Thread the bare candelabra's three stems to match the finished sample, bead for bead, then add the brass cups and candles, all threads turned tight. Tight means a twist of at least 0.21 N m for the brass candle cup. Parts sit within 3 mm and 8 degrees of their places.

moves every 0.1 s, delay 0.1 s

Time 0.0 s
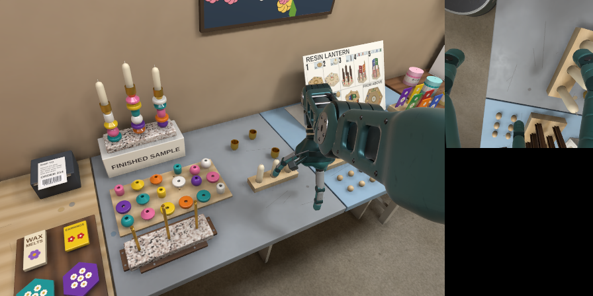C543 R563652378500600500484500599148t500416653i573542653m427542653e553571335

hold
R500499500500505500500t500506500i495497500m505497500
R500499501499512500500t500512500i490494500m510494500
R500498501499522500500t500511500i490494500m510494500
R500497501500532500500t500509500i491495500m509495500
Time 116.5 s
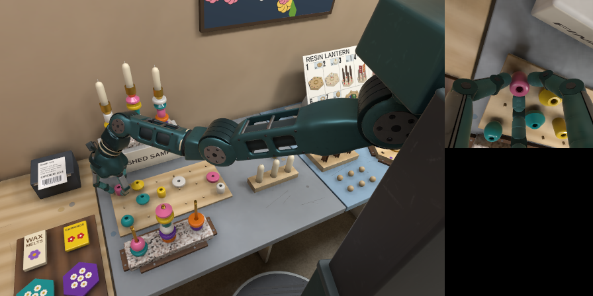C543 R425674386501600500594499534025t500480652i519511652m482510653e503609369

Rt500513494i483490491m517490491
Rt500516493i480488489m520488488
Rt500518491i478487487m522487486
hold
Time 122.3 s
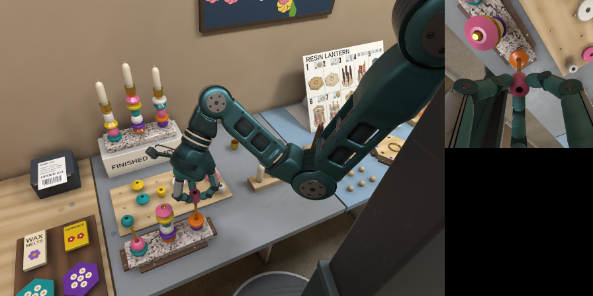C543 R487640354501600501565499576021t500482651i517510651m484509651e554613349

R500513500
R500518500
R500526500
R500532500
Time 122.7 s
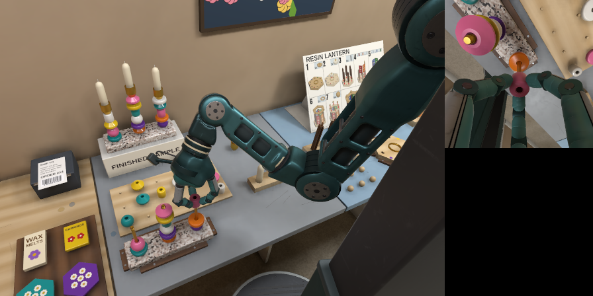C543 R487646354501600501565499576021t500482651i517510651m484509651e557614348

R500530500
R500522500
R500514500
R500509500
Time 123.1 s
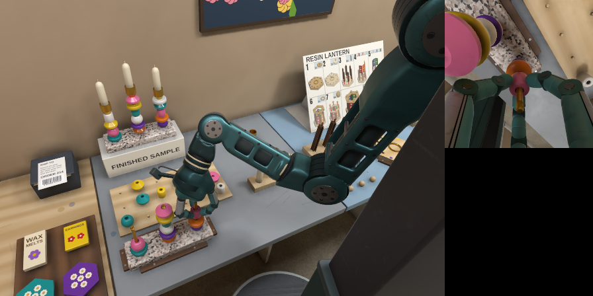C543 R487657354501600501565499576021t500482651i517510651m484509651e560615347

Ri484490491m516490491
R500501500
hold
hold
Rt500507497i491495496m508495496
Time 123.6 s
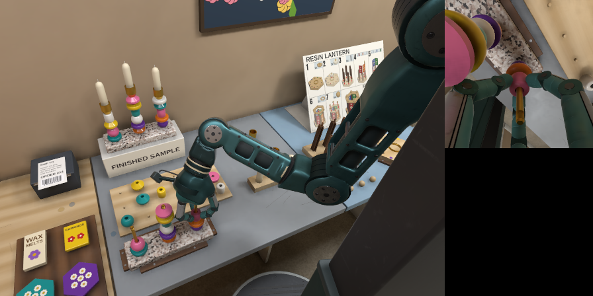C543 R487658354500600501565499576021t500482651i517510651m484509651e560615347

R500499500t500499500i499500500m501500500
R500498500i501500500m499500500
R500496500t500499500i501501500m499501500
R500489500t500498500i502501500m498501500
R500480500t500497500
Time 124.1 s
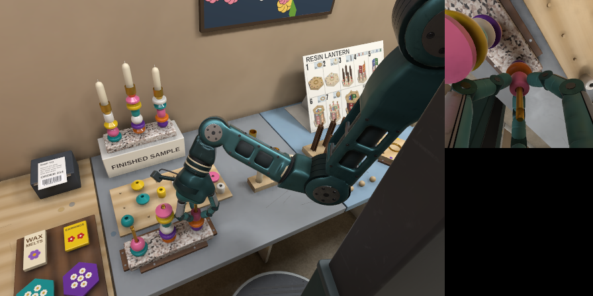C543 R487656354500600501565499576026t500479652i519511652m482510652e560615347

R498468501500501500500t500491500i508504500m492505500
R494460503500502500500t500488500i510506500m489506500
R481462510500507499500
R468473517500512499500
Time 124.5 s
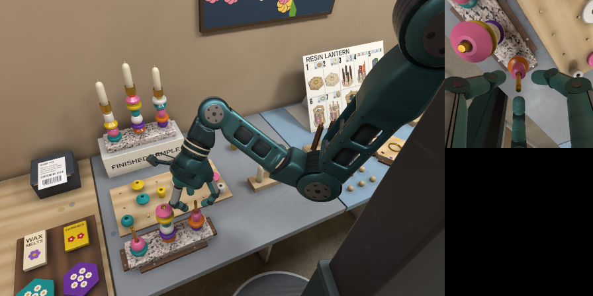C543 R484642356500600501568499573047t500468652i527516652m473516652e552613350

R459496522500515499500
R458519523500516500500t500499501
R459532522500515500500
R461536521500514501500
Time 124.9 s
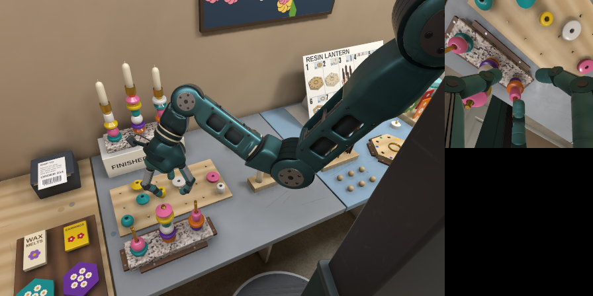C543 R465648367502600500584498554051t500466653i529517652m471517652e540609355

R461537521501514501500
R462536520501514502500
R465533518501513502500
R470530516501512501500
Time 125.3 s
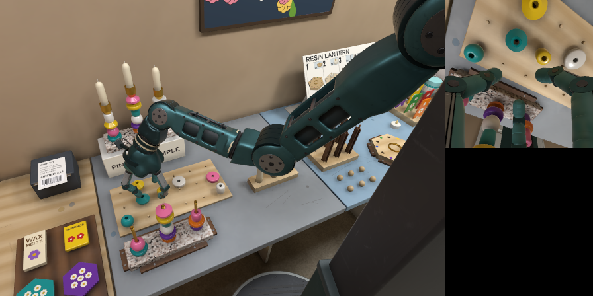C543 R452661374502600500592498539051t500466653i529517652m471517652e529602359

R478522512501509501500
R486514508501505502500
R494507504500502502500
R499502501500501501500
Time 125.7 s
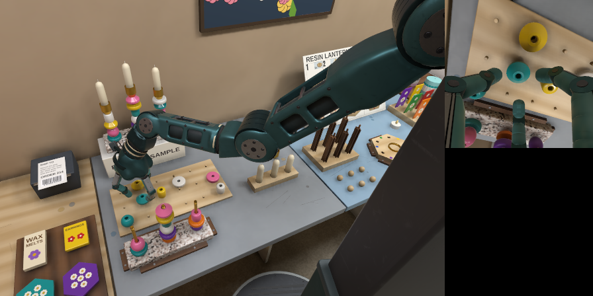C543 R445667378501600500595499530051t500466653i529517652m471517652e522597361

hold
hold
R500508500
R499515500
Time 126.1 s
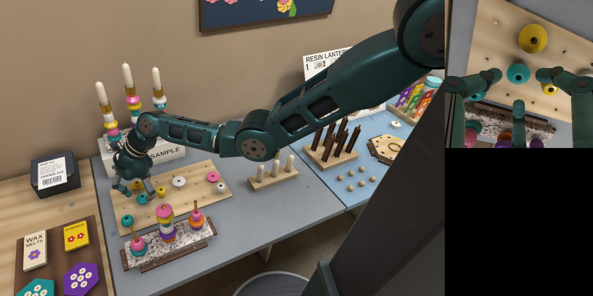C543 R445669378501600500595499530051t500466653i529517652m471517652e522597361

R499517500
R499515500
R500512500
R500508500
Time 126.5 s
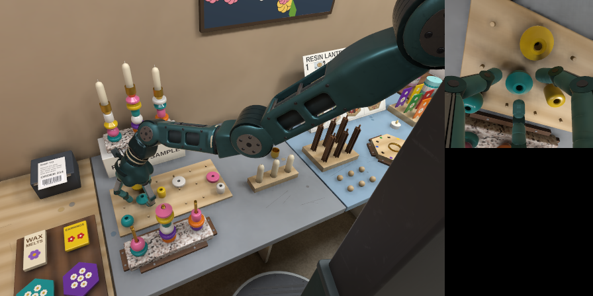C543 R445675378501600500595499530051t500466653i529517652m471517652e520595362

R500503500
hold
hold
Rt500506500i497498501m504498501
hold
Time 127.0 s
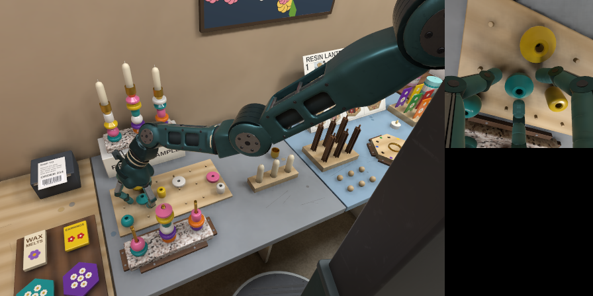C543 R445676378501600500595499530050t500467653i529517652m471517652e519595362

Rt500506499i496498500m504498500
Rt500505500i495497500m505497500
Rt500503499i496498499m504498499
Rt500510497i488493495m513493495
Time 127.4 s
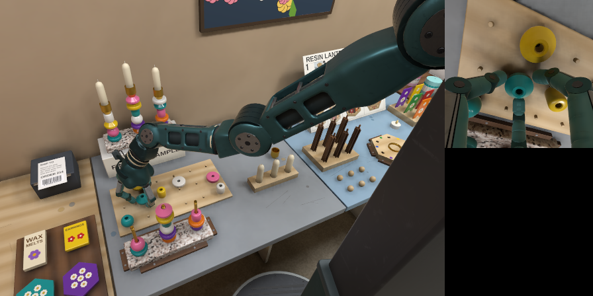C543 R445676378501600500595499530038t500474652i524514653m476514653e519595362

Rt500501500i499499500m502499500
Rt500505499i494497498m506496498
Rt500509497i489494496m511493495
Rt500511496i487492494m514492494
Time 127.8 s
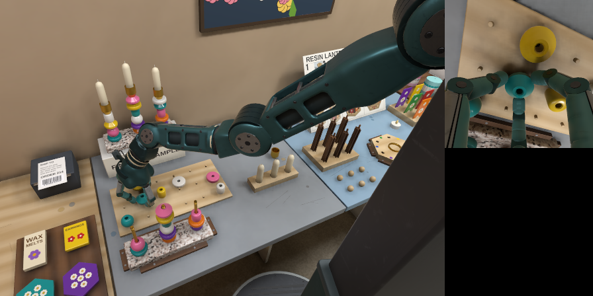C543 R445676378501600500595499530034t500475652i523513652m478513652e519595362

R500495500t500508496i489494495m511494495
R500486500t500507497i491495496m509495496
R505476497500498500500t500506498i493496497m508495497
R515470492500495500500i492495497
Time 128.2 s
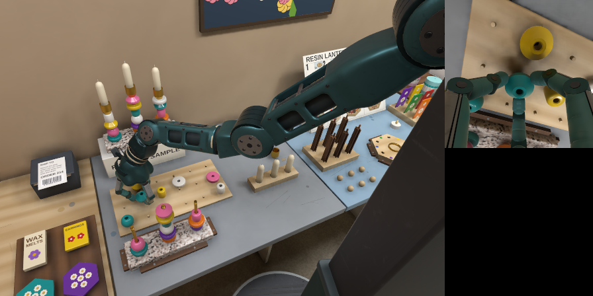C543 R445670378501600500595499531034t500475652i523513652m478513652e522597361

R526468487500491500500t500507497i491494496m510494496
R533467484500488499500
R536468482500487499500i491495497m509495497
R537468481500486499500t500507498
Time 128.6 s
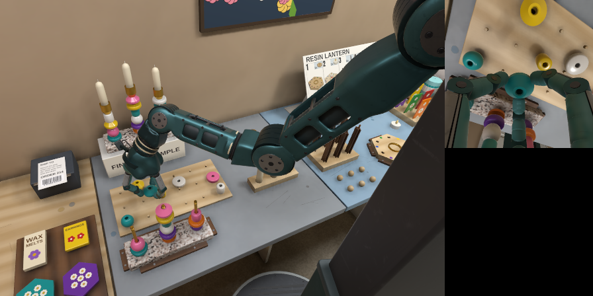C543 R459655370500600501588500547034t500475652i523513652m478513652e535606357

R537469480500486499500t500508497i490494496m510494495
R536468480499486499500
R536468481499487499500t500507497i491494496
R537468481499487499500m509495496
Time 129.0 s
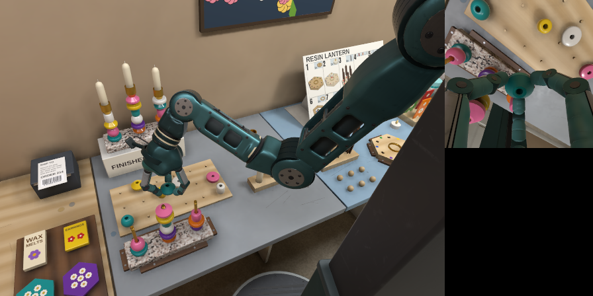C543 R472643363499600501579500561034t500476652i523513652m478513652e544610353

R535470481500487498500
R531473483500488498500t500508497i490494496m511494496
R524479487500490499500t500509497i489493496
R516485491499493499500i489493495m511493495
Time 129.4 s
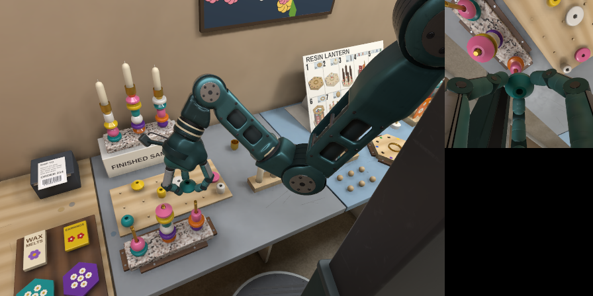C543 R486631355499600501567499575034t500476652i522513652m478513652e548612351

R509492495499496499500
R504497498
Rt500508497i490494496m510494496
hold
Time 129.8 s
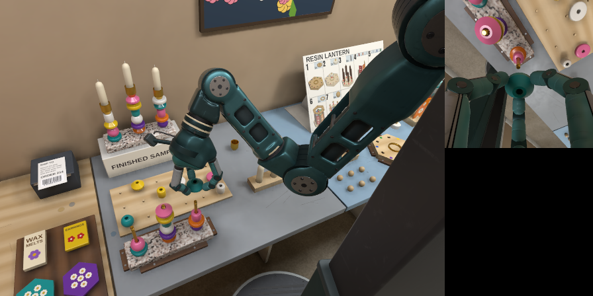C543 R488629354500600501565499576034t500476652i522513652m478513652e549612351

Rt500507497i491494496m509494496
R500505500i491495497m509494497
R499515499
R499522499i491494496
R499522499
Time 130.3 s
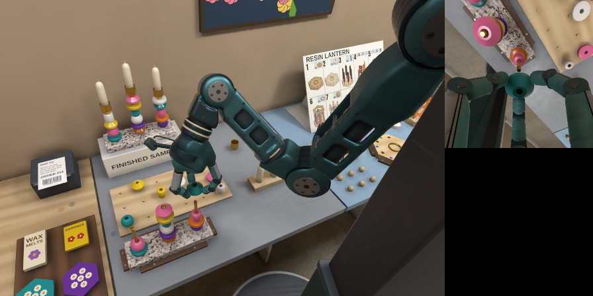C543 R487635354500600500565499576034t500476652i523513652m478513652e551613350

R500519500
R500513500500500500500t500506498i492495497m509494496
R500509500m508495496
R500508500
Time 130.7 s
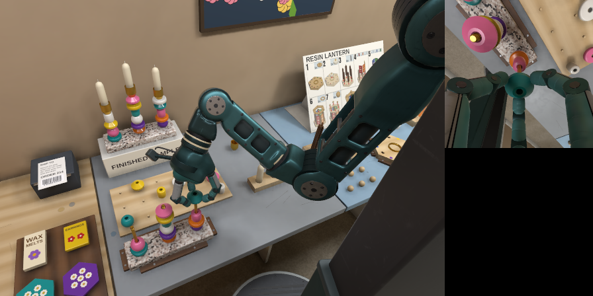C543 R487641354501600500565499576034t500475652i523513652m478513652e554614349

R501511500m508495497
R501516500m508495497
R500519500
R500520500
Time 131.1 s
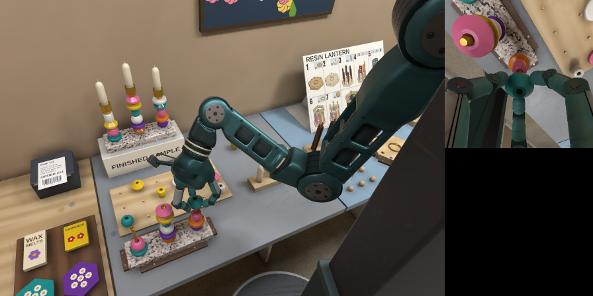C543 R487647354501600500565499576034t500475652i522513652m478513652e557614348

R500517500
R500512500
R500506500
R500502500
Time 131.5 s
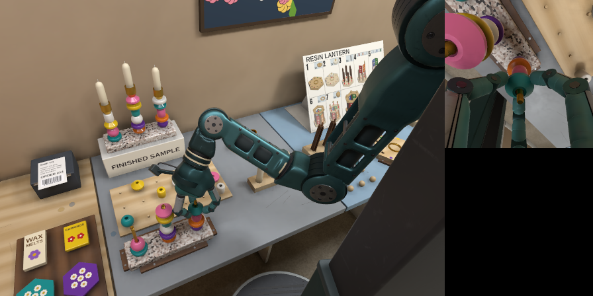C543 R487653354501600500565499576034t500475652i522513652m478513652e558614348

hold
R500500500
hold
Rt500503499i496497499m504497499
R500499500t500499500i499500500m501500500
Ri501500500m499500500
R500498500t500498500i501501500m499501500
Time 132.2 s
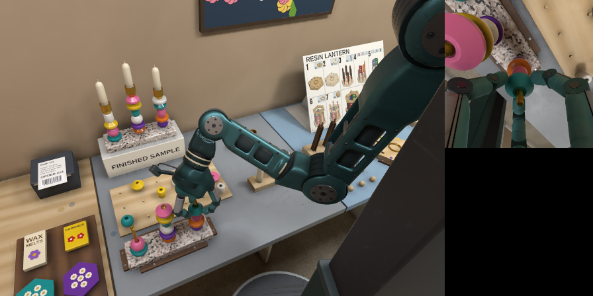C543 R487653354501600500565499576037t500474652i523514653m477513653e558614348

R500493500t500498500i502501500m498501500
R500485500t500497500i502501500m498501500
R497480507500502500500t500492500i507504500m493504500
R492480519500506500500t500492500
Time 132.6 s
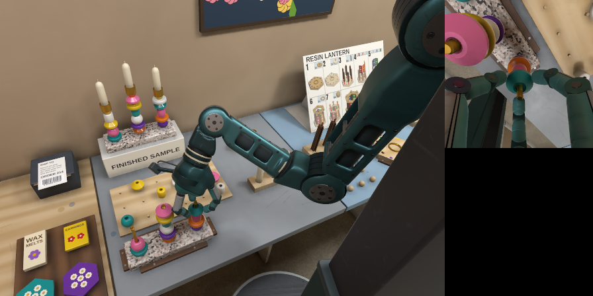C543 R487648354500600500565499576041t500471652i525515653m475515653e556614348

R486492531500510500500
R482512539500512500500
R481526543500513500500
R482531543500513500500
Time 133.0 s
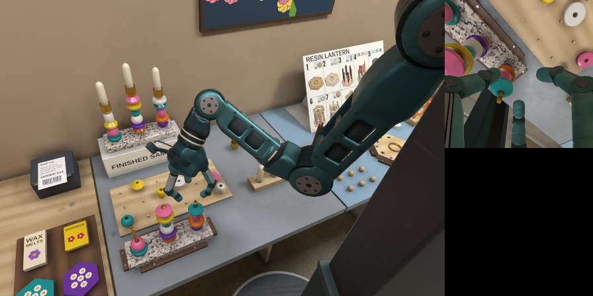C543 R481650370501600500577500564055t500464652i531518653m469518653e550612354

R482532543501513500500
R481532542501513500500
R482530540501512501500
R484527536501511501500
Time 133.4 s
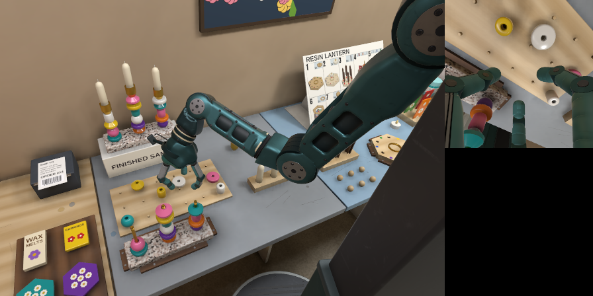C543 R474663388501600500588499548055t500464652i531518653m469518653e544609361

R488522528501509501500
R492517519501506501500
R496511510501503501500
R498504504
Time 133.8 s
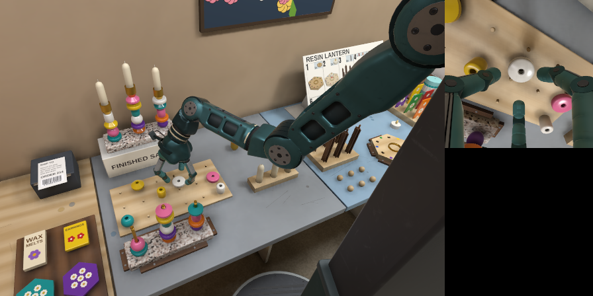C543 R470670397501600500592499540055t500464652i531518653m469518653e540606366

hold
R500500500500500500500
hold
hold
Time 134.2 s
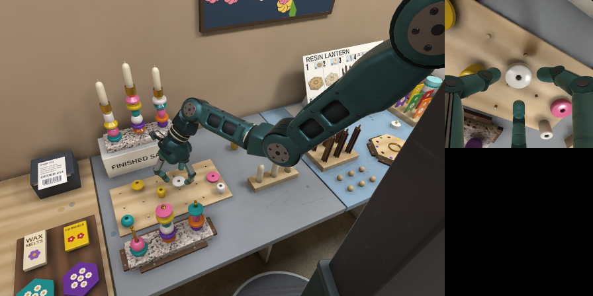C543 R470671397501600500592499539055t500464652i531518653m469518653e539606366

R499509500
R499516500
R499516500
R499510500
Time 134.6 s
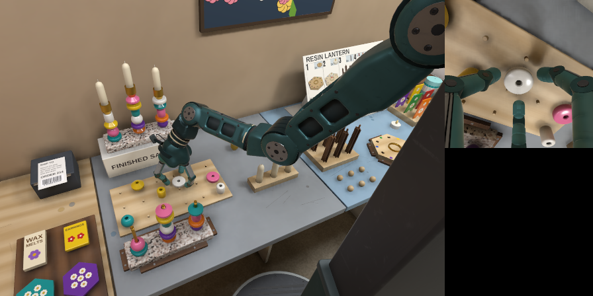C543 R470676397501600500592499539055t500464652i531518653m469518653e538605367

R500505500
hold
hold
Rt500502500i497498500m503498500
Rt500504500i495497500m505497500
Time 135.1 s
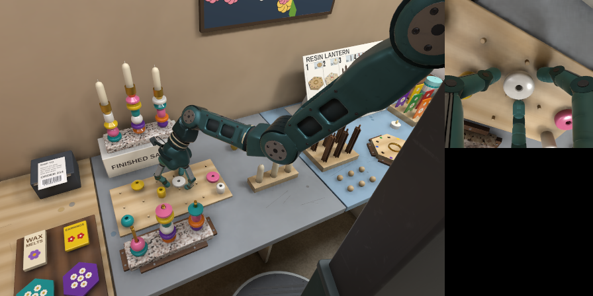C543 R470677397501600500592499539055t500464652i531518653m469518653e538605367

Rt500504500
Rt500504500i495497500m505497500
Rt500504500i496498500
Rt500504500
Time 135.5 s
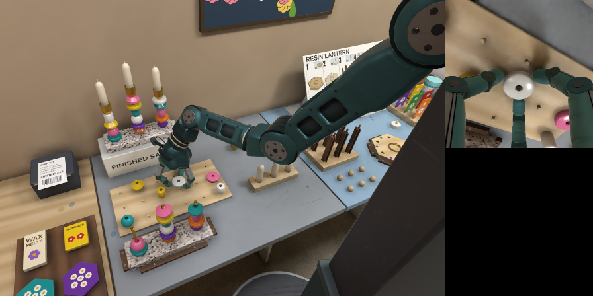C543 R470677397501600500592499539042t500470652i525514653m475514653e538605367

Rt500505498i493496497m507496497
Rt500510497i486492494m515492494
R500498500t500511496i484491493m516491493
R500490500m516491493
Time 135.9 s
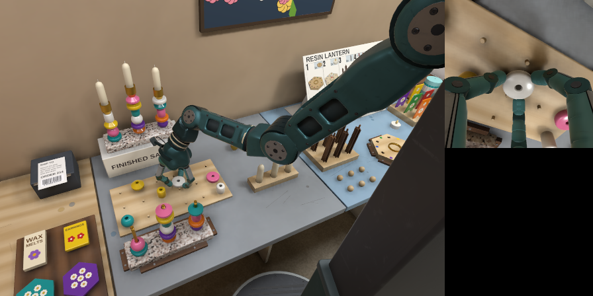C543 R470676397501600500592499540037t500472652i523513652m477513652e538605367

R501481498m515491493
R504473490500498500500i486492494m514492494
R509468481500496500500t500509496i487492494m513492494
R513466473500493500500t500509497
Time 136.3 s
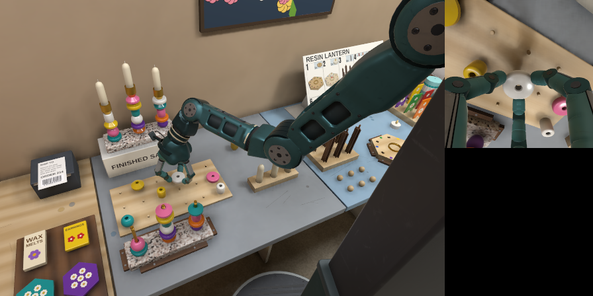C543 R472665392500600500590500543037t500472651i523513652m477513652e542608364

R515466467500492499500i488493495
R516467464500492499500t500509497i487492494
R517467464499492499500
R516467465499491499500
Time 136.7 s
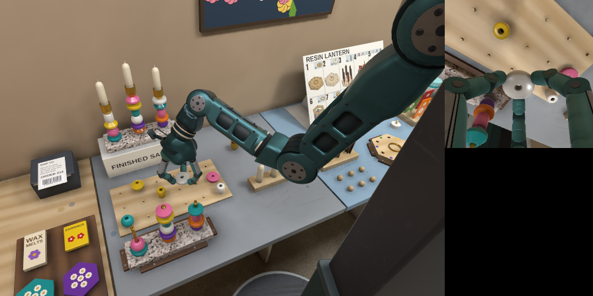C543 R478650377500600501584499554037t500472652i523513652m477513652e548611357

R516467465499491499500
R516467464500491499500
R516467464500491500500
R515470467499492500500
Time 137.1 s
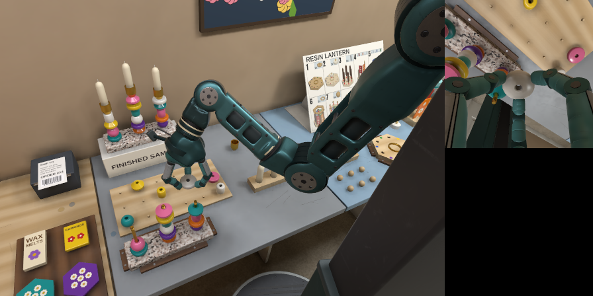C543 R484637362500600501577499564037t500472652i523513652m477513652e551612352

R513474472499493499500
R509481480499495499500
R505487487499497499500
R502494493
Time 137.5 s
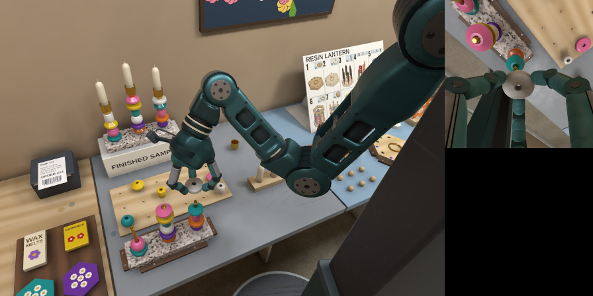C543 R488629354500600501573499569037t500472652i523513652m477513652e550612350

hold
R500500500
hold
R500502500
R500512500
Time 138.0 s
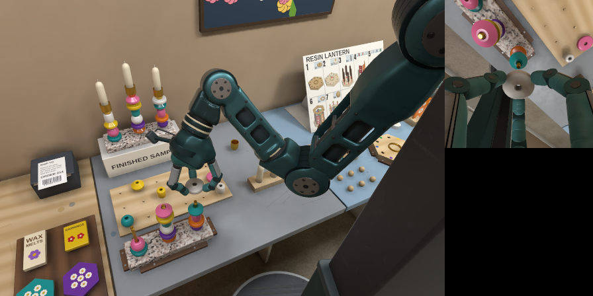C543 R488630354501600500573499569037t500472652i523513652m477513652e550612350

R500522501
R500526501
R500525500
R500518500
